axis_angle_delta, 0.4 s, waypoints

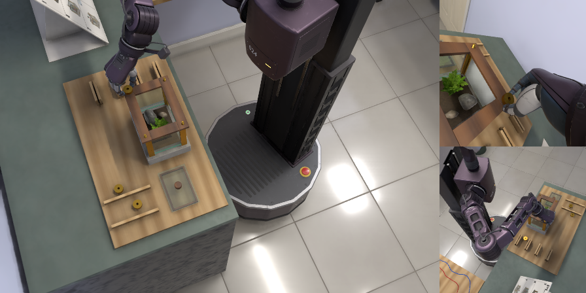R 460 -149 1038, 0 0 -100, 99 10 0, 13, tips 11 21 105, 13 54 106, 6 38 58, -8 33 53, -18 34 48. Base. Camera 697 476 2066, -28 -31 -91, -77 64 2

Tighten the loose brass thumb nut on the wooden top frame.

position: 0.0 0.1 0.0; gripper: 1.6; thumb: -0.8 -0.1 0.0; index: 0.9 0.2 0.0; middle: 0.0 0.0 0.0; ring: 0.0 0.0 0.0; little: 0.0 0.0 0.0
base: 0.0 0.0 0.0
